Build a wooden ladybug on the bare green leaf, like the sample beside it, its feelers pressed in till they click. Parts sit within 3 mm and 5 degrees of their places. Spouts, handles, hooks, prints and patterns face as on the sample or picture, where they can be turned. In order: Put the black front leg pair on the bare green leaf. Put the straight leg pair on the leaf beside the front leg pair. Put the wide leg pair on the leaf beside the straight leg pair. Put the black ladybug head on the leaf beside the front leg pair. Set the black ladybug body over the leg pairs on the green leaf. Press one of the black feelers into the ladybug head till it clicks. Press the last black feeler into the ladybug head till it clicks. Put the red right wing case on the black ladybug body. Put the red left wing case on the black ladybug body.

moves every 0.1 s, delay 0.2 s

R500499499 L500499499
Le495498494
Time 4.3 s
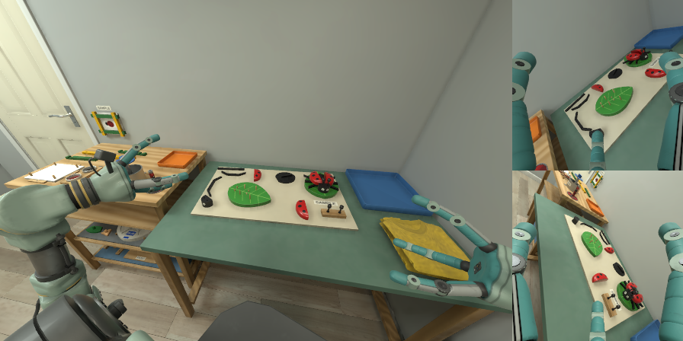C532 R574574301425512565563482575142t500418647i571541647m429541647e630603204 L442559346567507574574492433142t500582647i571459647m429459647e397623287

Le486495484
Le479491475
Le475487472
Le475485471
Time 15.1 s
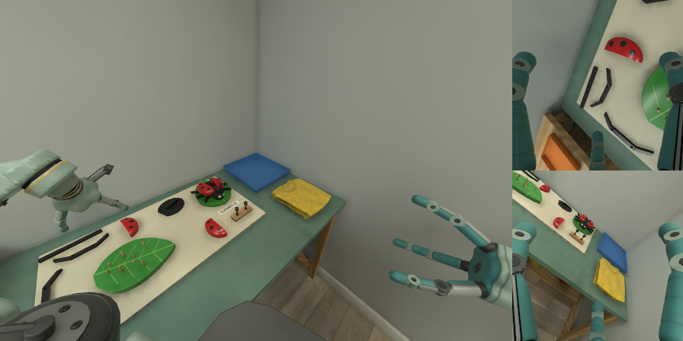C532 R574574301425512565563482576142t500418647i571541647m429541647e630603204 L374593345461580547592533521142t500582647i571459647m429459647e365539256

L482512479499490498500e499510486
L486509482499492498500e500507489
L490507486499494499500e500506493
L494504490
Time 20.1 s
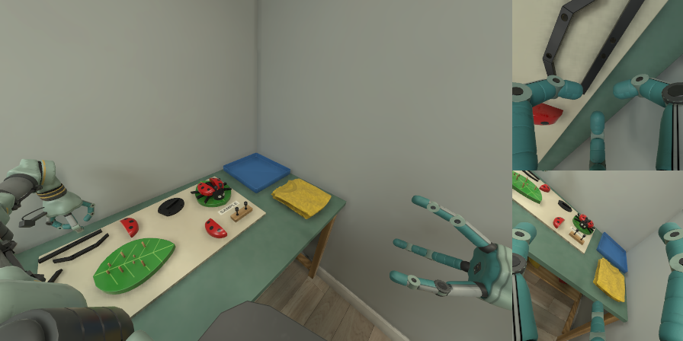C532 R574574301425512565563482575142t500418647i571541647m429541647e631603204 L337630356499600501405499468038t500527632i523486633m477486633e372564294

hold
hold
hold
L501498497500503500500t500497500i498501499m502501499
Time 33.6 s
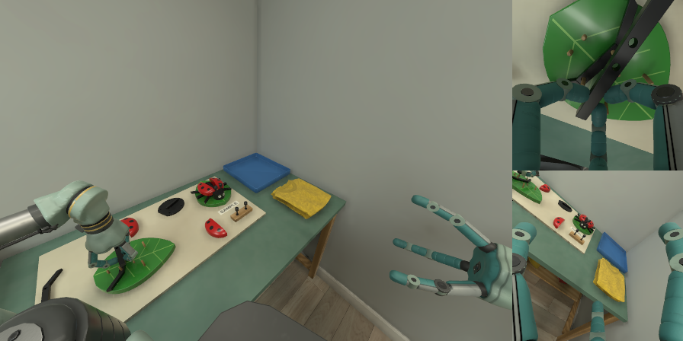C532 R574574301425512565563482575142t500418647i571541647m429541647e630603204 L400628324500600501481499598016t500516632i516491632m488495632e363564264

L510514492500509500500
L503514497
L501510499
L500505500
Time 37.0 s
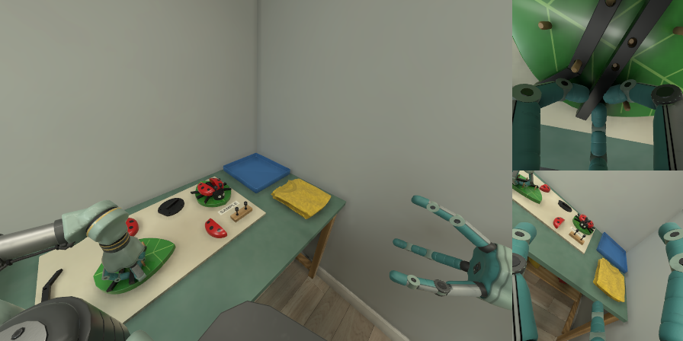C532 R574574301425512565563482575142t500418647i571541647m429541647e630603204 L407638319496600499504501600016t500516631i516490632m488495632e364564268

L497477498500501500500t500505500i504498500m496497500e499498494
L489474495500504500500t500509501i507496500m491493501
L477476492500509499500i504498500
L458484486500516499500m493495501
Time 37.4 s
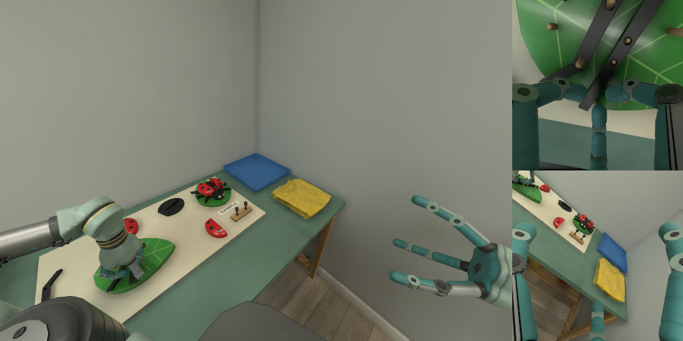C532 R574574301425512565563482575142t500418647i571541647m429541647e630603204 L407634318496600499504501600023t500519632i519489633m485494632e364563267

L442492482500523498500m497497500e500485449
L430498479500527498500e502484447
L425502477500529498500e504485452
L423510477500530499500e505488464
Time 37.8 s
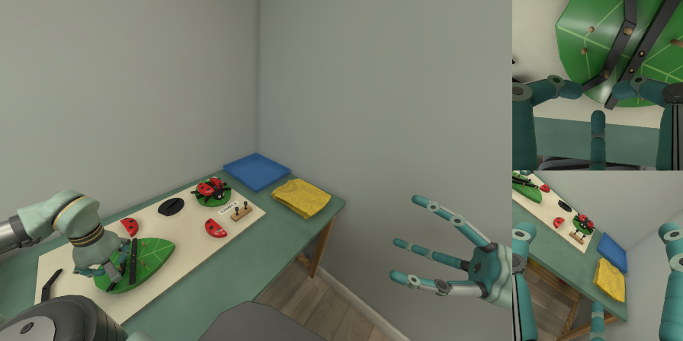C532 R574574301425512565563482576142t500418647i571541647m429541647e630603204 L394628315497600499521501598037t500527632i523487633m477487633e363559254

L425519476500530499500e504494474
Re500502502 L431524478500528499500e503499483
L440524481501524499500e502501490
L457520486501518500500e501504495
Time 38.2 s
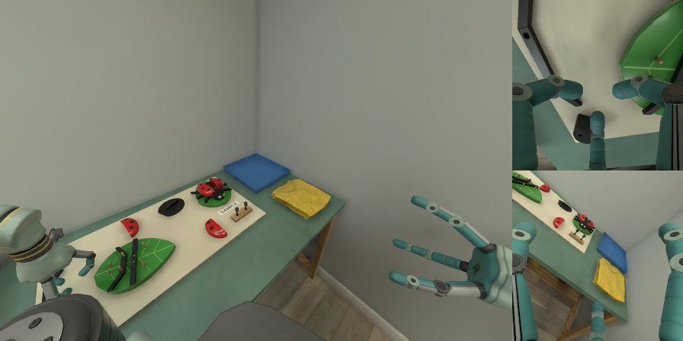C532 R574574302425512565563482576142t500418647i571541647m429541647e630603204 L368632308499600500553501585038t500527633i523487633m477487632e364556240

L474511491501511500500e500505499
L488504495
L496500498500502501500
hold
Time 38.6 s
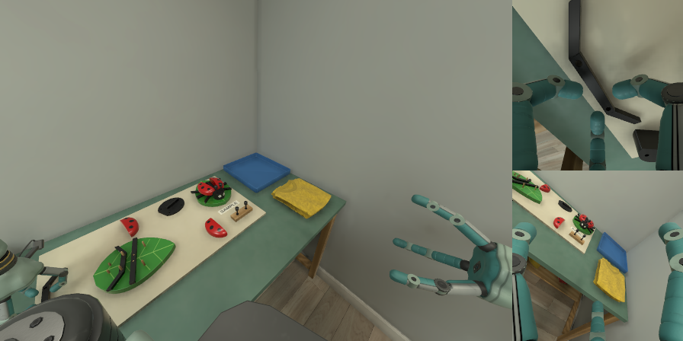C532 R574574302425512565563482576142t500418647i571541647m429541647e631603205 L352639302501600500571499570038t500527633i523487633m477487632e365556237

hold
hold
L500504499t500495500i496502500m503502500
L500509499t500494500i495503500m504502500
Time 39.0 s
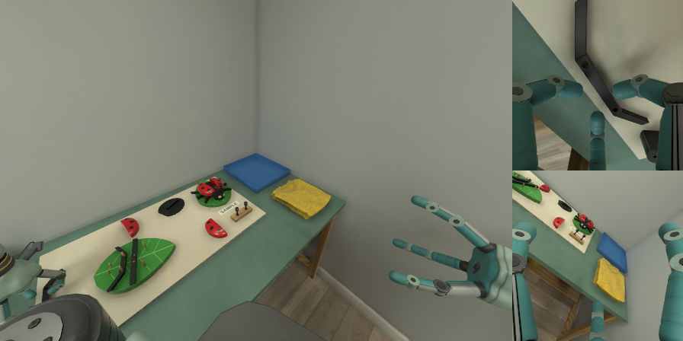C532 R574574302425512565563482575142t500418647i571541647m429541647e630603204 L350639302500600500573500569038t500527633i523487633m477487632e365557237

L500512499m504502500
L501512500t500497500i495503500m504502500
Lt500497500i495503500m504503500
L501503499i495503500m504503500
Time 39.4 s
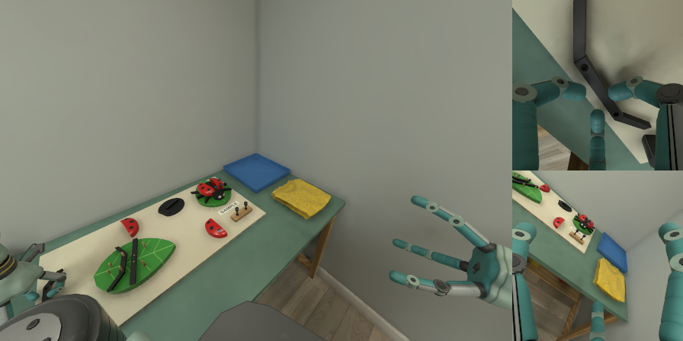C532 R574574302425512565563482575142t500418647i571541647m429541647e630603204 L350642302500600500572500569029t500522633i519489633m480488632e365558238

Lt500497500i495503500m504503500
Lt500501500i499500500m504502500
Lm504502500
L500500499m505503500
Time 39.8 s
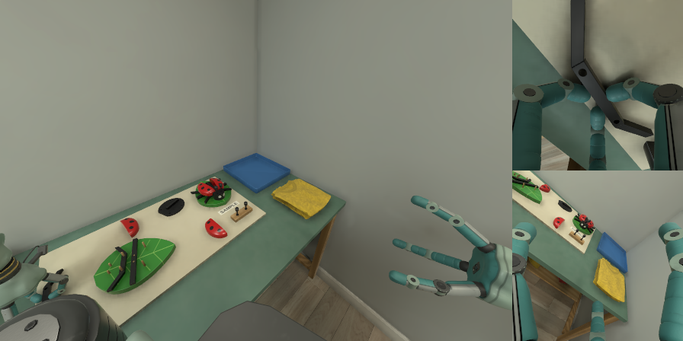C532 R574574302425512565563482575142t500418647i571541647m429541647e630603204 L350644302500600500572500569020t500519633i515492633m484491633e365559238

hold
Lm505503500
Lt500497499i497502498m502501498
L500499500t500495498i495503497m503502497
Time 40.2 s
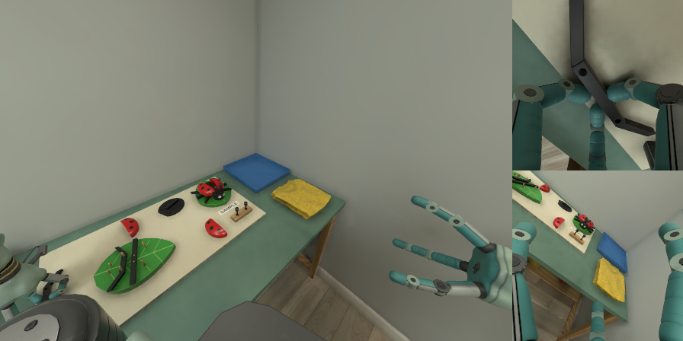C532 R574574302425512565563482575142t500418647i571541647m429541647e630603204 L350644302500600500572500569018t500521633i514492633m488493633e365559238

L500497500
L502493501t500495498m502503498
L511484505500502500500m502504498
L524474512500503500500i499503499e499489506
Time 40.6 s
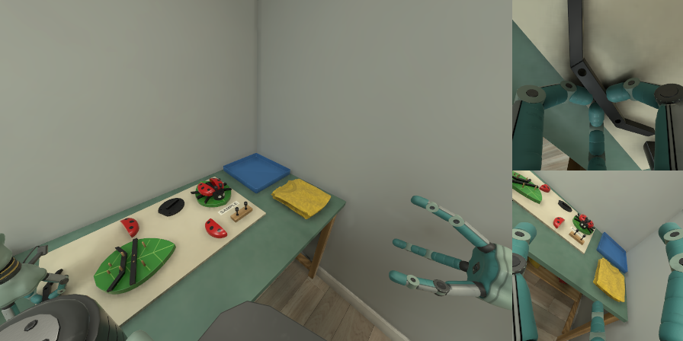C532 R574574302425512565563482575142t500418647i571541647m429541647e630603204 L350644302500600500572500569014t500519632i511492631m490493632e365559238

L541466523500506500500e499486513
L556463531500508500500e497487522
L567470537500509500500e496492533
L571476539500510500500e496495543
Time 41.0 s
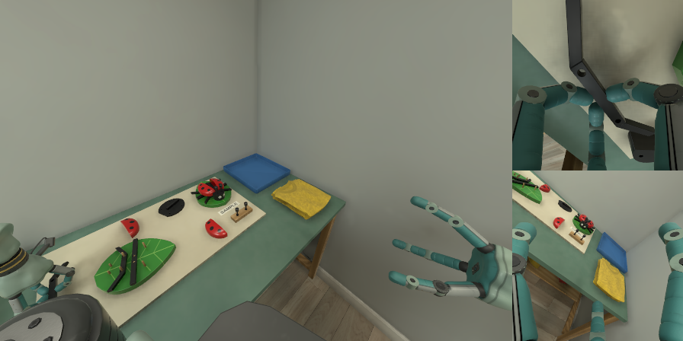C532 R574574302425512565563482575142t500418647i571541647m429541647e630604204 L357637306500600500575500566014t500519633i511492631m490493632e365556240

L572488540500510499500e498502555
L572494540500510499500e500506560
L567500537500509499500e504509563
L558503531500508500500m501505498e506510557
